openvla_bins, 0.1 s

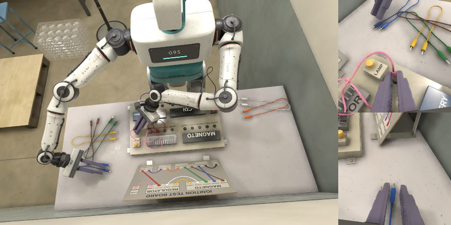R -348 293 962, 77 39 51, -25 91 -33, 22. L -172 92 997, -46 68 56, -64 -70 32, 10. Base. Camera 1017, -9 -36 -93

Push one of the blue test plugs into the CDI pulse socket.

128 128 128 128 128 128 44 129 129 131 128 129 128 0 128 128 128
